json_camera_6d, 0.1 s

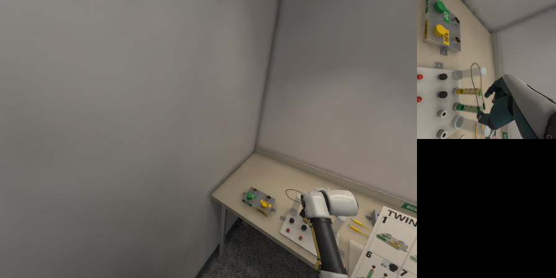R 472 293 643, 49 75 45, -6 -49 87, 21, tips 15 22 124, 15 72 125, 6 44 74, -10 40 66, -21 39 59. Base. Camera 719, 0 -87 -49
{"arm": {"position": [0.472, 0.293, 0.643], "rotation": [-0.868, 0.455, 0.199, -0.056, -0.487, 0.871], "gripper": 0.021, "thumb": [0.015, 0.022, 0.124], "index": [0.015, 0.072, 0.125], "middle": [0.006, 0.044, 0.074], "ring": [-0.010, 0.040, 0.066], "little": [-0.021, 0.039, 0.059]}, "base": [0.000, 0.000, 0.000]}

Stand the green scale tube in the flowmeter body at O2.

{"arm": {"position": [0.496, 0.294, 0.647], "rotation": [-0.866, 0.446, 0.227, -0.022, -0.487, 0.873], "gripper": 0.021, "thumb": [0.016, 0.021, 0.124], "index": [0.016, 0.072, 0.125], "middle": [0.006, 0.044, 0.073], "ring": [-0.010, 0.040, 0.066], "little": [-0.021, 0.039, 0.060]}, "base": [0.000, 0.000, 0.000]}
